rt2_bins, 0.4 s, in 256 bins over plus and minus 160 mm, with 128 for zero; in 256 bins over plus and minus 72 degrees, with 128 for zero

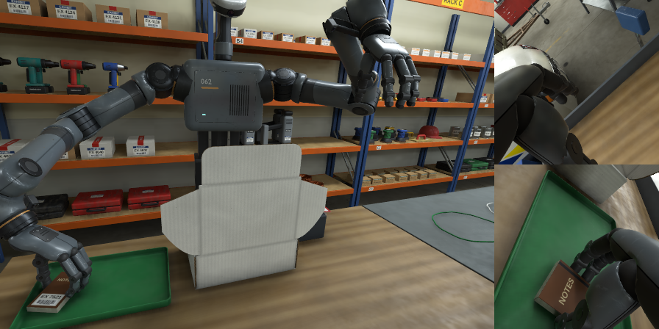R 550 -394 21, 8 -1 -100, 19 98 1, 53, tips 17 11 124, 27 81 125, 6 80 125, -15 78 121. L 573 259 418, 0 0 -100, -100 0 0, 96, tips 17 13 122, 29 -106 123, 6 -107 125, -18 -107 121. Base. Camera 1087 -128 439, -93 21 -29, 21 98 4

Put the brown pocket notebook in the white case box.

0 126 145 161 128 128 128 154 128 128 128 128 128 128 128 128 128 128 128 128 128 128 128 128 128 128 0 128 128 128 128 128 128 128 128 128 128 128 128 128 128 128
